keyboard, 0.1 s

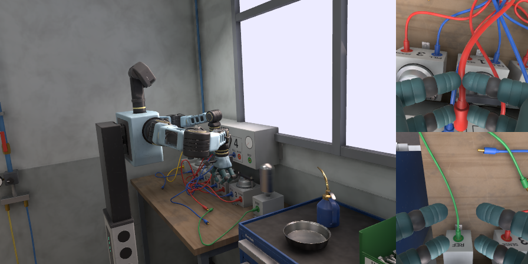R 79 474 1305, -1 100 0, -44 0 90, 24, tips 19 -20 109, 19 20 109, -19 20 109, -19 -20 110. L 72 421 1618, 0 100 2, -55 -1 83, 0, tips 19 8 108, 19 -8 108, -19 -12 107, -19 11 107. Base. Camera 674, -1 17 99, 100 7 0

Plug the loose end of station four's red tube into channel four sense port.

L> d13 f8 s2 e1 l1
